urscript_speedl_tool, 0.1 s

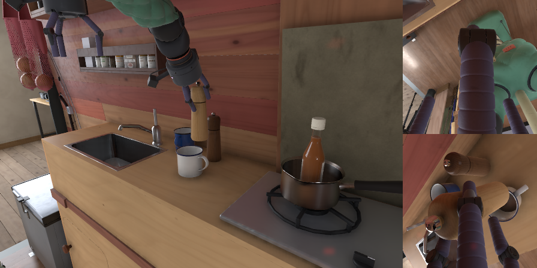R -16 124 707, 25 80 55, 63 30 -72, 54. L -301 -4 594, 0 100 0, 78 0 -63, 102. Camera 1346, -1 31 95, 100 2 0

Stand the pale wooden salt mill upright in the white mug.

speedl(in_tool([-0.119, 0.012, 0.105, 0.00, 0.00, 0.00]), a=5) # right
rq_move(144) # right
speedl(in_tool([0.000, -0.004, 0.000, 0.00, 0.00, 0.00]), a=5) # left
rq_move(0) # left
